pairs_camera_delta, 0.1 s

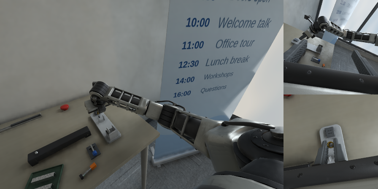R -239 88 603, -36 49 79, 76 -34 55, 14. L -333 68 204, 70 -20 69, 72 21 -66, 110. Base. Camera 1207, 0 -85 -52

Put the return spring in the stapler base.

R: position x=+0 y=+3 z=+2 rotation rx=+0.0 ry=+0.0 rz=+0.0 grip=-5 | L: position x=+0 y=+0 z=+0 | base forward=+0 left=+0 turn_left=+0.0
